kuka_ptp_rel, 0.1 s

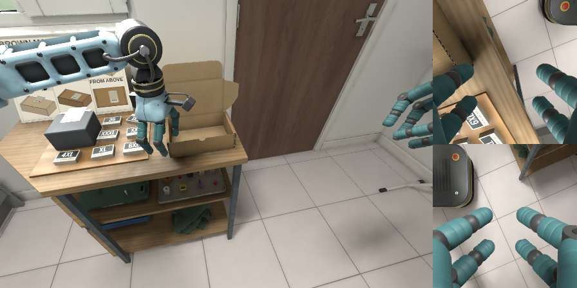R joints 138 58 -120 87 134 -93 28, 468 -267 238, 0 39 -92, 100 0 0, 21, tips 19 -19 131, 19 19 131, -19 19 131, -19 -19 131. L joints 120 51 -106 103 -70 94 -130, 455 218 141, 0 0 -100, -100 0 0, 57, tips 19 37 131, 19 -37 131, -19 -37 131, -19 37 131. Torso joints 513. Base. Head 11 43. Camera 132 16 459, 72 15 -68, 20 -98 0

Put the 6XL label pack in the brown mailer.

R: PTP_REL {A1 0.03, A2 0.00, A3 0.01, A4 0.05, A5 0.00, A6 0.00, A7 0.05}
R: GRIP(21.6)
L: PTP_REL {A1 0.01, A2 0.06, A3 0.00, A4 0.04, A5 0.00, A6 0.00, A7 -0.01}
L: GRIP(58.0)
SET_base({forward 12.5, left -2.9, turn_left 1.67})
